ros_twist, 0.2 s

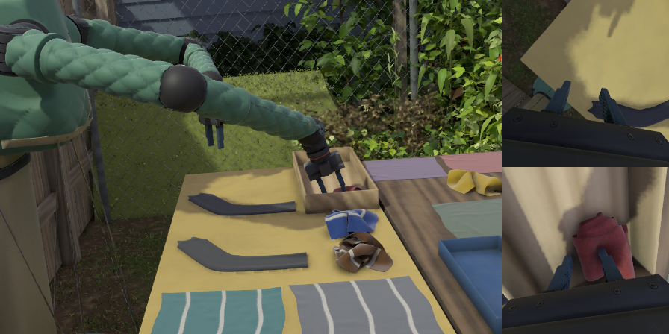R 943 -123 34, 32 2 -95, 94 5 32, 44. L 560 170 142, 0 1 -100, 64 -77 -1, 50. Base. Camera 821 -2072 679, -6 96 -27, 100 4 -8

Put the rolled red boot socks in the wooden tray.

right_twist: {linear: {x: -0.007, y: 0.001, z: 0.068}, angular: {x: -0.03, y: 0.13, z: 0.00}}
right_gripper: {position: 0.044}
left_twist: {linear: {x: -0.004, y: -0.009, z: -0.004}, angular: {x: -0.02, y: -0.02, z: -0.02}}
left_gripper: {position: 0.044}
cmd_vel: {linear: {x: 0.000, y: 0.000}, angular: {z: 0.00}}
